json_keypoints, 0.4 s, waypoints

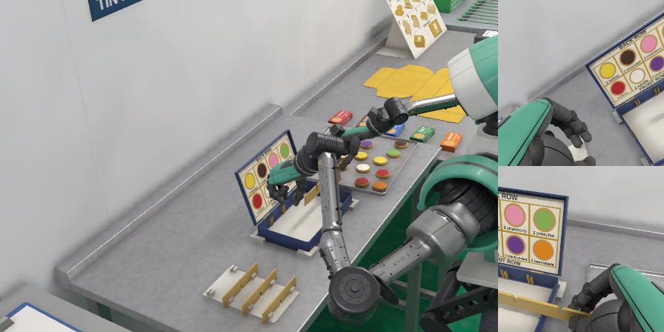R 508 -176 86, 10 51 -85, 99 -12 4, 0, tips 16 39 124, 25 51 125, 6 53 125, -10 43 56, -22 42 51. L 458 210 211, 5 -10 -99, -100 -1 -5, 17, tips 15 -30 124, 24 -62 126, 7 -63 125, -10 -40 66, -21 -39 60. Base. Camera -230 1365 1089, 49 -71 -50, -84 -53 -7
{"right": {"points": [496.5, -238.1, 188.7, 498.2, -175.2, 86.0, 518.0, -177.7, 86.8], "thumb": [15.6, 38.9, 124.4], "index": [24.7, 51.0, 125.3], "middle": [6.1, 53.1, 125.0], "ring": [-10.1, 43.3, 55.7], "little": [-22.0, 42.1, 50.7]}, "left": {"points": [452.1, 222.0, 329.8, 439.8, 210.0, 209.6, 477.1, 210.2, 211.5], "thumb": [15.3, -30.0, 124.5], "index": [23.9, -61.8, 125.6], "middle": [6.5, -63.0, 125.3], "ring": [-9.7, -40.1, 66.0], "little": [-21.3, -39.4, 59.9]}, "base": [0.0, 0.0, 0.000]}

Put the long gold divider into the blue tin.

{"right": {"points": [503.1, -153.4, 186.2, 502.0, -89.6, 84.1, 521.9, -91.6, 84.7], "thumb": [17.9, 54.4, 119.0], "index": [21.6, 41.9, 121.5], "middle": [5.4, 47.2, 121.5], "ring": [-10.2, 43.5, 55.6], "little": [-21.3, 41.3, 51.4]}, "left": {"points": [474.5, 135.6, 282.4, 468.6, 118.7, 162.7, 499.9, 118.9, 165.2], "thumb": [14.8, -31.8, 124.0], "index": [23.4, -61.7, 125.6], "middle": [5.9, -62.0, 125.3], "ring": [-9.9, -40.0, 66.0], "little": [-21.5, -39.2, 59.9]}, "base": [-0.1, 0.2, 0.000]}
